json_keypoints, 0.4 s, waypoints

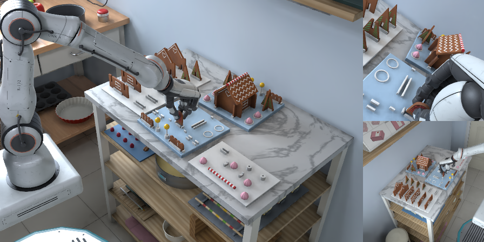R 604 -79 71, 5 3 -100, 100 6 5, 2, tips 21 54 176, 33 77 178, 9 77 178, -14 60 80, -31 59 72. Base. Camera -168 -1126 1031, 48 64 -61, 81 -59 1
{"arm": {"points": [598.5, -83.0, 191.0, 592.9, -80.1, 70.6, 614.9, -78.8, 71.7], "thumb": [21.4, 53.9, 176.0], "index": [33.2, 77.3, 178.4], "middle": [8.7, 77.3, 177.9], "ring": [-14.1, 60.0, 79.6], "little": [-30.9, 58.9, 72.3]}, "base": [0.0, 0.0, 0.000]}

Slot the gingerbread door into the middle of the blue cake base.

{"arm": {"points": [597.9, -82.7, 181.9, 594.4, -79.7, 61.6, 614.6, -78.5, 62.8], "thumb": [22.5, 65.4, 172.2], "index": [31.8, 70.7, 176.1], "middle": [8.8, 71.8, 175.7], "ring": [-14.5, 59.6, 79.7], "little": [-30.2, 58.7, 73.0]}}
